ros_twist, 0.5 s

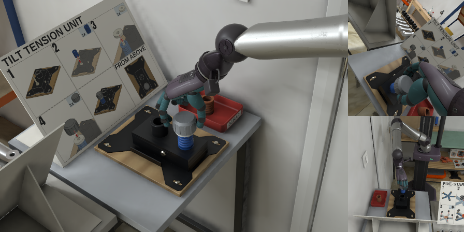R 606 -142 129, -1 -2 -100, 89 46 -2, 60, tips 15 9 124, 24 85 126, 6 84 125, -10 40 66, -22 39 59. Camera 52 450 819, 54 -55 -64, -74 -67 -6

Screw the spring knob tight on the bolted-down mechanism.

twist: {linear: {x: -0.001, y: -0.001, z: -0.001}, angular: {x: 0.00, y: 0.01, z: 1.83}}
gripper: {position: 0.060}
thumb: {thumb_x: 0.000, thumb_y: 0.000, thumb_z: 0.000}
index: {index_x: 0.000, index_y: 0.000, index_z: 0.000}
middle: {middle_x: 0.000, middle_y: 0.000, middle_z: 0.000}
ring: {ring_x: 0.000, ring_y: 0.000, ring_z: 0.000}
little: {little_x: 0.000, little_y: 0.000, little_z: 0.000}
